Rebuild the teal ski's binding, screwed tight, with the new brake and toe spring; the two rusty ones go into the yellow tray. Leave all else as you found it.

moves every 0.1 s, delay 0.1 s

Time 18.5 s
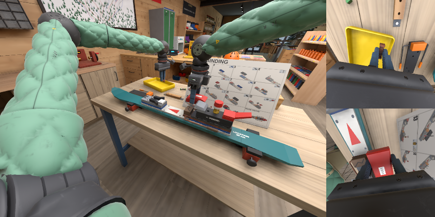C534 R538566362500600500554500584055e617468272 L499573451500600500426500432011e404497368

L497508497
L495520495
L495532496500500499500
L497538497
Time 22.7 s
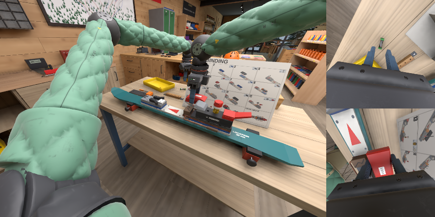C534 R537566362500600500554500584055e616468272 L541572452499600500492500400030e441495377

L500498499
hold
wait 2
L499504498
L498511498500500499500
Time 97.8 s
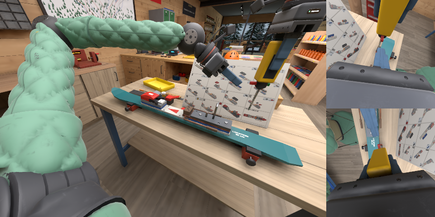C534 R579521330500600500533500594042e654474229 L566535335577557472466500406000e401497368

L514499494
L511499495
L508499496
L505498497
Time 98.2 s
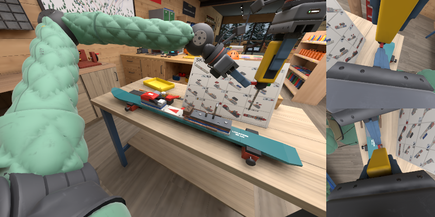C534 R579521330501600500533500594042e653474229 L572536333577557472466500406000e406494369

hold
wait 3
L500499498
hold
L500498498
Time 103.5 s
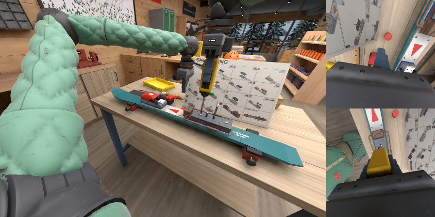C534 R540533341501600500554500584042e629463253 L529566386500600500446500416000e405494368

R500502498
R501504498
R501505498
R501504499
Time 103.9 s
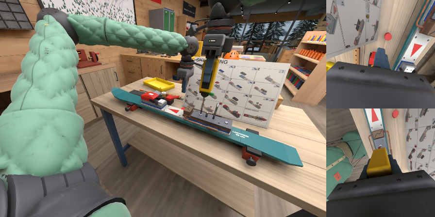C534 R540533341500600500554500584042e630463253 L529566386500600500446500416000e405494368

hold
hold
hold
hold
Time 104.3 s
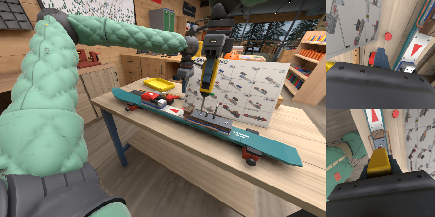C534 R540533341500600500554500584042e629463253 L529566386500600500446500416000e405494368

hold
hold
hold
hold
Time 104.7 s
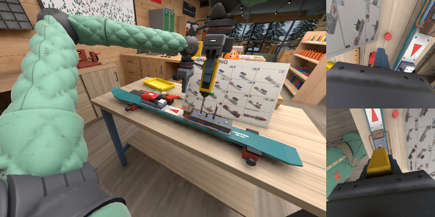C534 R540533341500600500554500584042e629463253 L529566386500600500446500416000e405494368

hold
hold
hold
hold
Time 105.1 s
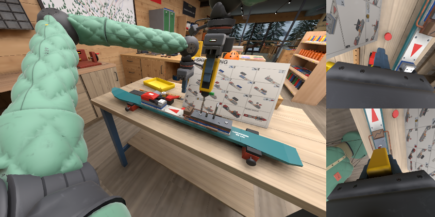C534 R540533341500600500554500584042e629463253 L529566386500600500446500416000e405494368

hold
hold
hold
hold
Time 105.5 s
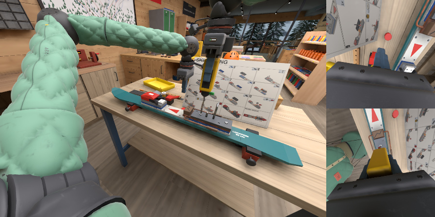C534 R540533341500600500554500584042e629463253 L529566386500600500446500416000e405494368

hold
hold
hold
hold
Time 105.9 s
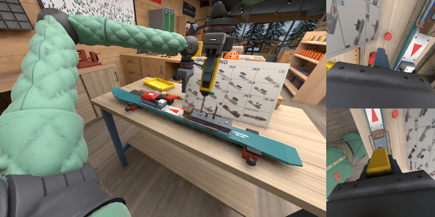C534 R540532341500600500554500584042e629463253 L529566386500600500446500416000e405494368

R500504498
R501499499
R502494501e499501503
R505490503
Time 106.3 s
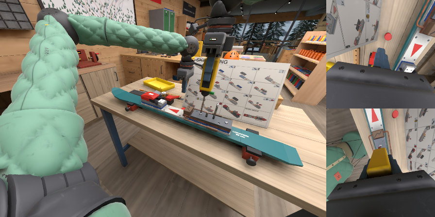C534 R540532341500600499554501584042e629463253 L529566386500600500446500416000e405494368

R511488503
R518489499
R527493489
R533497479e524508479
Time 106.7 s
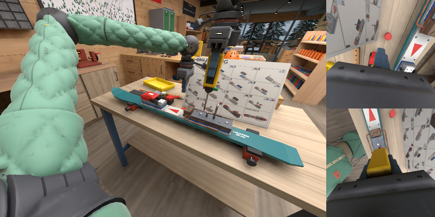C534 R546529341500600500554500584042e634464248 L529566386500600500446500416000e405494367

R534499472e525508474
R530500470e524508473
R520504474
R510507481
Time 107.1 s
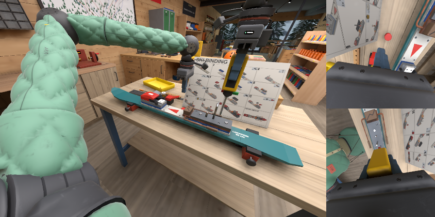C534 R559529331500600500554500584042e643466235 L529566386500600500446500416000e404494368

R504508490
R501507496
R501504498
R500500498
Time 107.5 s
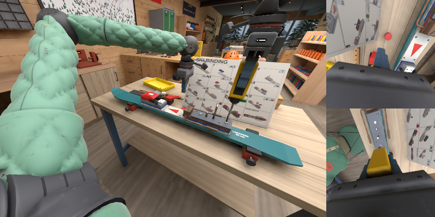C534 R561533327501600500554500584042e645467234 L528566386500600500446500416000e404494368

hold
hold
hold
hold
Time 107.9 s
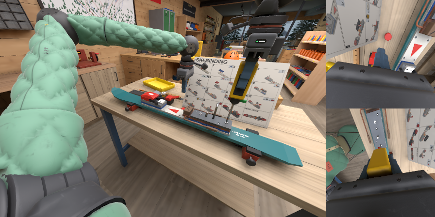C534 R561533327500600500554500584042e645468234 L529566386500600500446500416000e404494368

R500502498
R501504498
hold
hold
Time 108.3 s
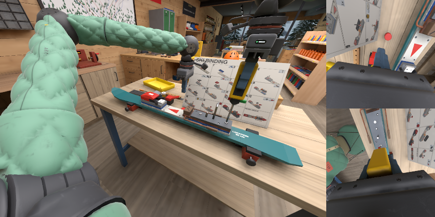C534 R561533327500600500554500584042e646468234 L529566386500600500446500416000e405494368

hold
R500505499
hold
hold
